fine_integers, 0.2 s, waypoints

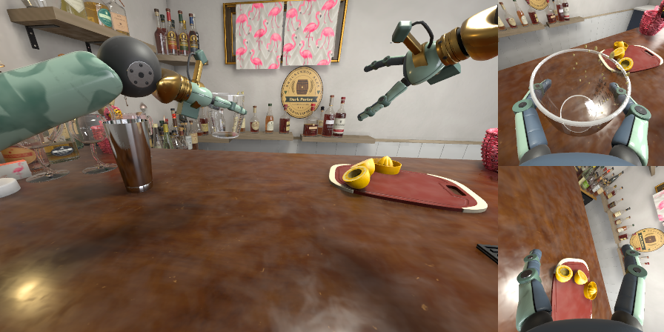R 497 -136 241, 72 54 -44, 61 -19 77, 83, tips 0 -50 96, 0 49 97. L 506 103 208, 80 -50 -33, -55 -83 -6, 61, tips 0 36 96, 0 -36 97. Camera 123 12 236, 93 12 -35, 13 -99 0
49700,-13630,24077,16852,18550,15349,8320,0,-4952,9644,0,4902,9686,50642,10345,20818,22402,-7221,16216,6133,0,3600,9627,0,-3623,9677

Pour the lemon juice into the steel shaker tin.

49346,-13570,21214,19116,17391,16401,8320,0,-4950,9645,0,4898,9687,49727,4931,18034,21321,-7962,15246,4633,0,1491,9460,0,-200,8987
